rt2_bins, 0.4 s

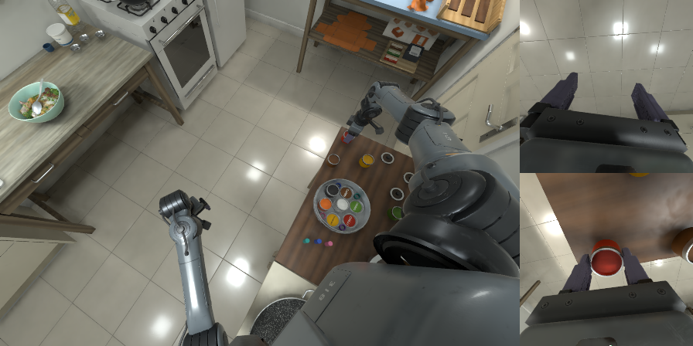R 256 -726 45, 0 0 -100, -21 98 0, 53. L 462 34 124, 0 0 -100, 0 100 0, 94. Base. Camera 199 -40 916, 25 -26 -93, -72 -69 0

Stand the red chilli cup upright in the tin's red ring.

0 128 128 165 128 128 128 127 128 128 128 128 128 128 0 128 128 128
